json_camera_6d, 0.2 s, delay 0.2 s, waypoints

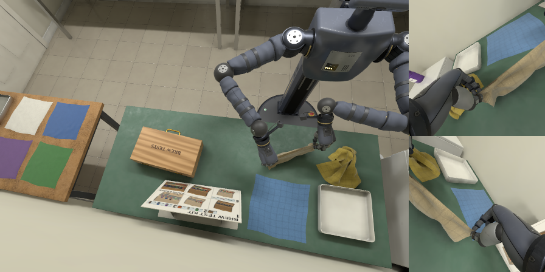R 319 123 1038, 12 40 91, 43 80 -41, 0, tips 15 37 124, 17 51 125, 7 45 62, -10 43 56, -22 42 51. L 556 43 1044, 11 40 91, -16 -90 41, 0, tips 16 -40 123, 21 -55 125, 4 -55 125, -13 -50 121, -27 -52 109. Base. Camera 1960, -10 -35 -93
{"right": {"position": [0.319, 0.123, 1.038], "rotation": [0.896, -0.438, 0.074, 0.428, 0.803, -0.414], "gripper": 0.000, "thumb": [0.015, 0.037, 0.124], "index": [0.017, 0.051, 0.125], "middle": [0.007, 0.045, 0.062], "ring": [-0.010, 0.043, 0.056], "little": [-0.022, 0.042, 0.051]}, "left": {"position": [0.556, 0.043, 1.044], "rotation": [-0.981, 0.192, 0.030, -0.163, -0.895, 0.415], "gripper": 0.000, "thumb": [0.016, -0.040, 0.123], "index": [0.021, -0.055, 0.125], "middle": [0.004, -0.055, 0.125], "ring": [-0.013, -0.050, 0.121], "little": [-0.027, -0.052, 0.109]}, "base": [0.000, 0.000, 0.000]}

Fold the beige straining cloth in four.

{"right": {"position": [0.314, 0.108, 1.069], "rotation": [0.895, -0.440, 0.070, 0.424, 0.795, -0.434], "gripper": 0.000, "thumb": [0.016, 0.046, 0.121], "index": [0.018, 0.043, 0.122], "middle": [0.007, 0.045, 0.063], "ring": [-0.010, 0.043, 0.056], "little": [-0.021, 0.041, 0.052]}, "left": {"position": [0.552, 0.029, 1.074], "rotation": [-0.981, 0.192, 0.033, -0.158, -0.882, 0.443], "gripper": 0.000, "thumb": [0.016, -0.045, 0.121], "index": [0.021, -0.050, 0.124], "middle": [0.004, -0.054, 0.124], "ring": [-0.013, -0.050, 0.121], "little": [-0.027, -0.052, 0.109]}, "base": [0.000, 0.000, -0.001]}
